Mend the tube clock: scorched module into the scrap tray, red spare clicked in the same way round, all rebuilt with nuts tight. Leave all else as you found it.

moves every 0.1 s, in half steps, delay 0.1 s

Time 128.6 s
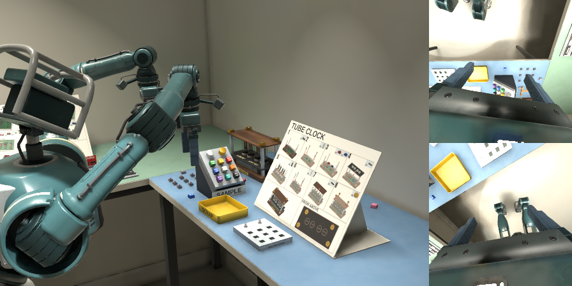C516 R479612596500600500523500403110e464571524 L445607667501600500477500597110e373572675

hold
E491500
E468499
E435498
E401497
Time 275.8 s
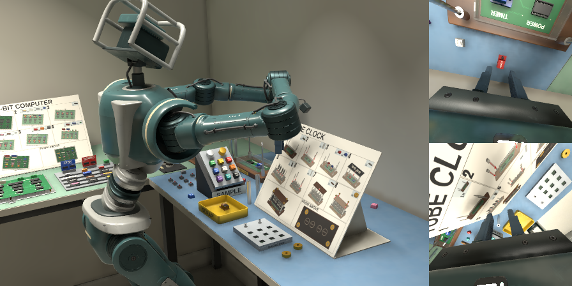C516 R544629653500600500473500404032e538585580 L559663760500600500454500589037e485599753

hold
L500500500
hold
L500502500500500500495
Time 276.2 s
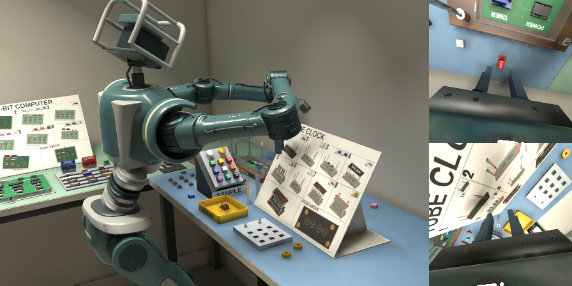C516 R544629653500600500473500404032e538585580 L558662760500600500454500589037e484598754

L500512500
L499530501500498500500
L496542501
L497544500500498500500
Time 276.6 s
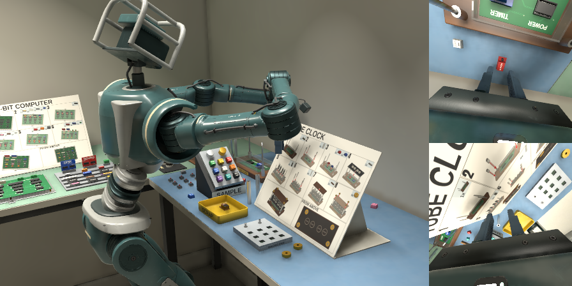C516 R544629653500600500473500404032e538585580 L558666760500600500453500588032e484600754

L499538501
L500532500
L500522500
hold
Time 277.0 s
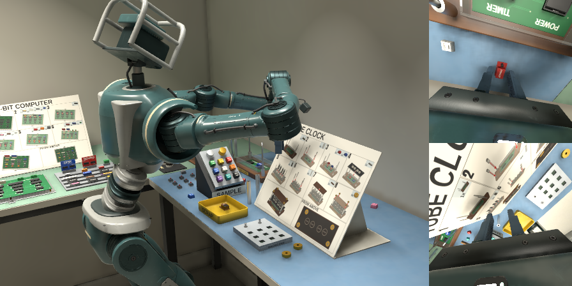C516 R544629653500600500473500404032e538585580 L558674760500600500453500588032e485605753

hold
L500500500500500500476
hold
L500500500
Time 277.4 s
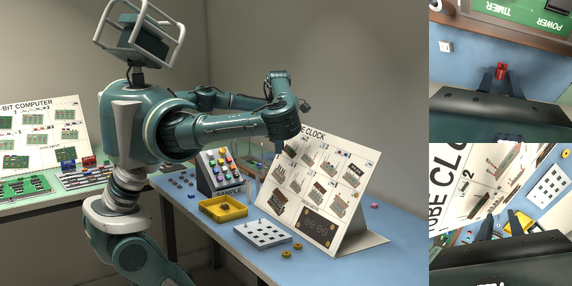C516 R544629653500600500473500404032e538585580 L558675760500600500453500588025e485605752

hold
hold
hold
L497476500500502500500
L493454499500510500500e491460523
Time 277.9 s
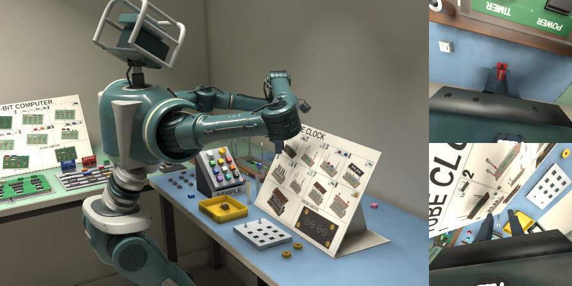C516 R544629653500600500473500404032e538585580 L558675760500600500453500588016e485605752

L475448500500536500500
L453456498499564501500
L441458497497578500500
L438456497499582501500
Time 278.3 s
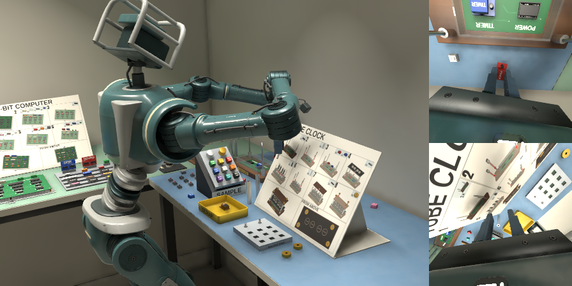C516 R544629653500600500473500404032e538585580 L553665760500600501476499597016e479596762

L438456497499584501500e445460552
L438458497499584501500
L436460495499584501500
L439464495500584503500
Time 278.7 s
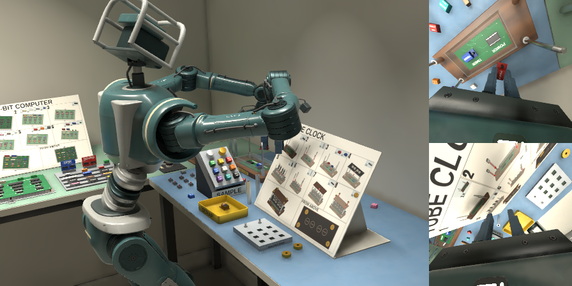C516 R544629653500600500473500404032e538585580 L539656759501600500537500593016e467588774

L442482495500582503500e452488531
L445506495499576501500e455496528
L462528498499552501500
L483540500500524500500
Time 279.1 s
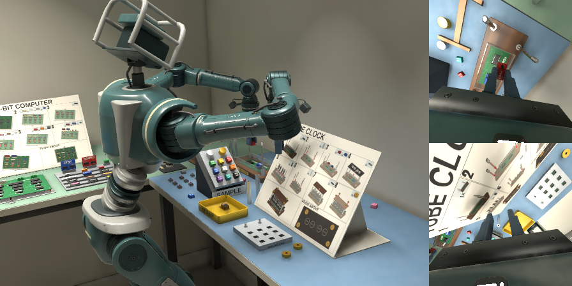C516 R544629653500600500473500404032e538585580 L526653758501600500585500552016e455586782

L496532499
hold
hold
hold
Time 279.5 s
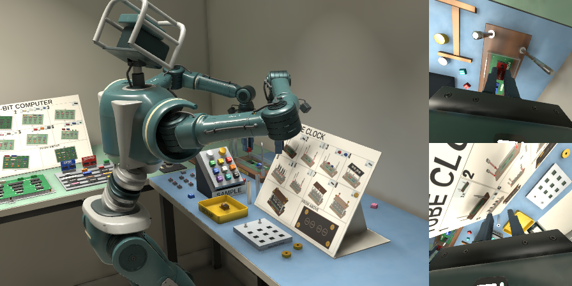C516 R544629653500600500473500404032e538585580 L524658758500600500588500547016e455588783

hold
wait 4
L504520493
L507538487
L507546487
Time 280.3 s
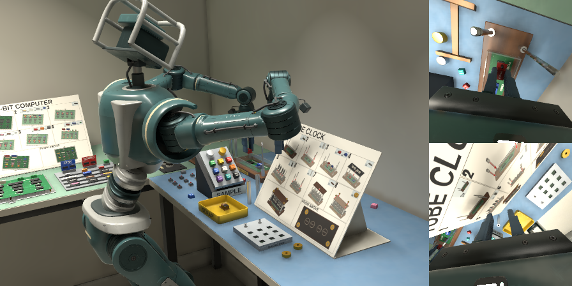C516 R544629653500600500473500404032e538585580 L525661757500600500588500547016e456589783

L504540493
L501530496
L501520499
L500518500
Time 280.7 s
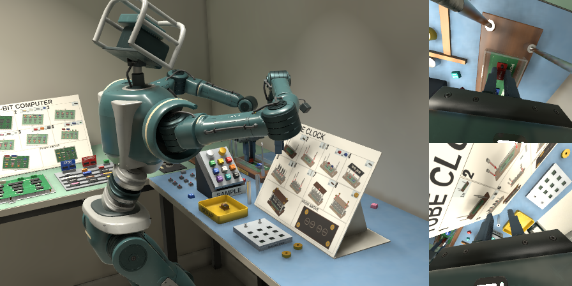C516 R544629653500600500473500404032e538585580 L526668755501600500588500547016e458594781

L500520500
L499530501e506508497
L499538501
L499538501
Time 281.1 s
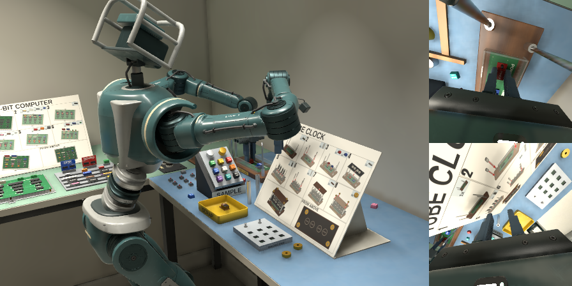C516 R544628653500600500473500404032e538585580 L526669755501600500588499547016e459594781

hold
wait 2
L500528500
L500518500
L500510500
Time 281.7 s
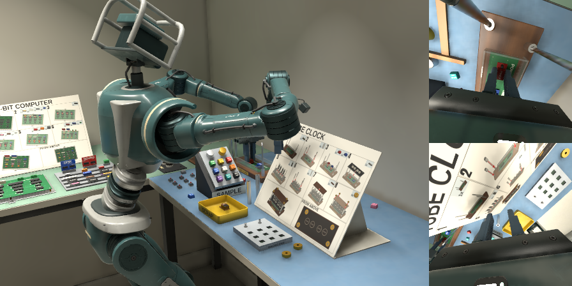C516 R544629653500600500473500404032e538585580 L526669755501600500588499547016e459593781

L500502500
L500498500
L500496500
hold
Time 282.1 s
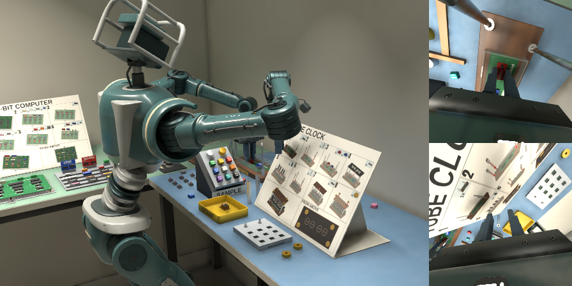C516 R544629653500600500473500404032e538585580 L526669755501600500588499547016e458593781

hold
L500498500
L500500500500500503518
hold
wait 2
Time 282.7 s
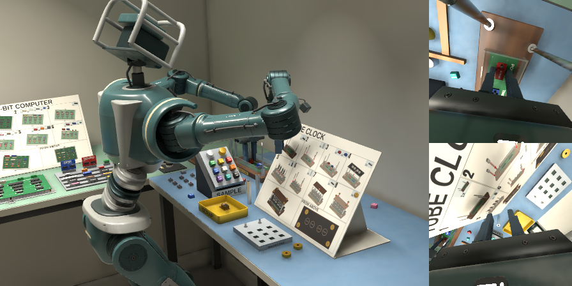C516 R544629653500600500473500404032e538585580 L526668755500600500588500547033e459593781

L499498499
L500474500
L500444500
L500414500e487456501
